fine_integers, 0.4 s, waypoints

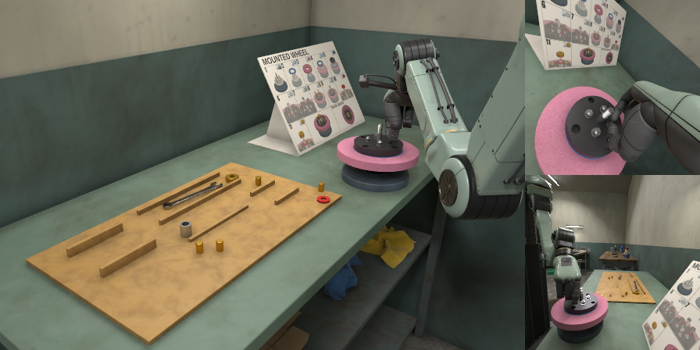R 596 -319 103, 2 -2 -100, 68 -73 3, 0, tips 21 42 129, 25 68 133, 8 54 76, -14 51 68. Base. Camera -116 556 493, 75 -52 -41, -57 -82 0
59603,-31899,10301,29000,11400,163,0,2054,4234,12929,2460,6822,13252,831,5418,7595,-1372,5102,6760,0,0,0

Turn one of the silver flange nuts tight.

59436,-31896,10203,30610,5550,34,0,2692,7346,10758,3137,3751,10766,832,5434,7599,-1370,5107,6745,1,0,0
